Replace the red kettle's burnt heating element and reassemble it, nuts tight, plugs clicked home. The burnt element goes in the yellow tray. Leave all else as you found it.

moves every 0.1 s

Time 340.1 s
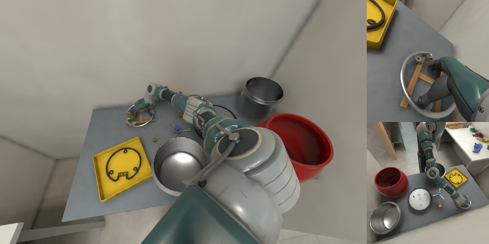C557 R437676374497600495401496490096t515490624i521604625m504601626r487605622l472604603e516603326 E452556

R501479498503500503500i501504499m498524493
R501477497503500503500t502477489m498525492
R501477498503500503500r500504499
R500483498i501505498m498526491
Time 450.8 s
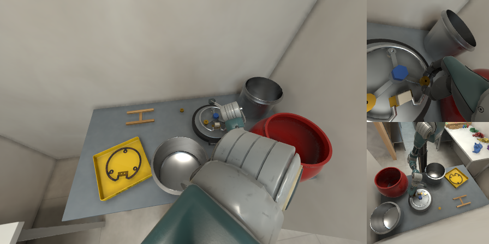C557 R565659353499600500575500566017t514532624i524566626m506563624r490542556l478542551e562631257 E452556

R497500502500529499500
hold
hold
Rt507517494i499490497m500495498
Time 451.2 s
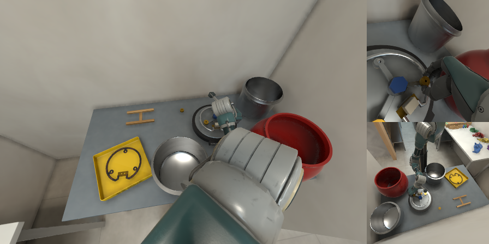C557 R565659352500600500589500545017t514532624i524566626m505562624r489543556l478542551e558632262 E452556

R498500501500497500500t503507498i499496499m500498499
R498500501500489500500t499500500i500501500m500501500
R498500501500479500500t500499500i500501500
R499500501500464500500t500499500i500502500m500502500e537482479
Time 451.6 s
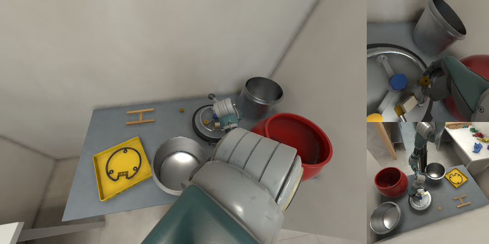C557 R565659352500600500582500557021t513530624i524568626m505563624r489543556l478542551e562631259 E452556

R499500501500451500500t500498500i500502500m500502500
R500500500500443500500t500496500i500504500m500505500
R500499499501442500500t501494500m501507501r500500503l500499501e563448484
R500499499501443500500t501494500r500499504l500499504
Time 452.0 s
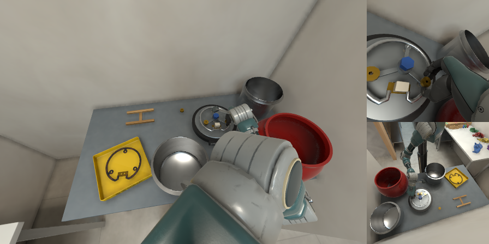C557 R565659353500600499523501597030t514525624i524571626m505569624r489543557l478542551e584616250 E452556

R499499500501445501500t501497501m501502501r501498507l501498504
R499499500501450501500l501498506
R499499500500455500500r500501503e535442531
R499500500500458500500r500500502l501499504e518464531
